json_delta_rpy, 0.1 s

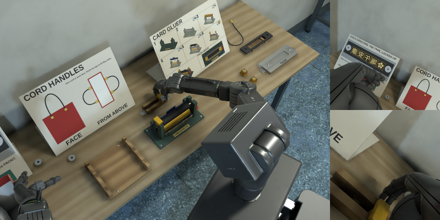R 577 -447 39, 0 0 -100, 96 -30 0, 39, tips 12 13 104, 20 65 105, 5 65 105, -8 34 56, -18 33 50. L 528 212 449, 24 -79 -57, -91 -39 16, 81, tips 13 10 103, 18 -89 104, 3 -89 105, -11 -90 102, -24 -88 86. Base. Camera 51 346 1303, 31 -48 -82, -84 -54 0

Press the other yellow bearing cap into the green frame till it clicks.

{"right": {"grip": 0.39, "thumb": {"thumb_x": 0.0, "thumb_y": 1.6, "thumb_z": 0.0}, "index": {"index_x": 0.0, "index_y": -1.7, "index_z": 0.0}, "middle": {"middle_x": 0.0, "middle_y": -1.7, "middle_z": 0.0}}}
